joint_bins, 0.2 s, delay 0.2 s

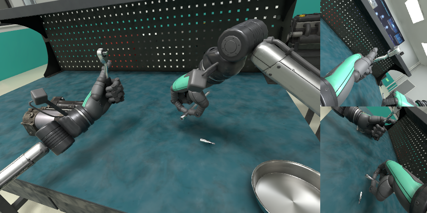R joints 91 9 -52 84 61 -81 -5, 598 100 907, 14 -1 -99, 42 90 5, 0, tips 17 36 105, 19 51 108, 7 45 62, -10 43 56, -22 42 51. L joints 17 61 2 117 8 1 144, 612 259 984, 47 -87 16, -85 -50 -16, 0, tips 65 -96 79, 22 -39 59, 6 -40 52, -12 -38 51, -29 -47 62. Torso joints 108. Head 19 13. Camera 235 30 1156, 80 32 -51, 31 -95 -10

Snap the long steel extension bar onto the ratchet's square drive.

138 131 125 134 119 118 159 0 128 128 128 128 128 128 128 128 128 128 128 128 128 128 128 136 118 119 138 125 107 123 0 128 128 128 128 128 128 128 128 128 128 128 128 128 128 128 128 128 128
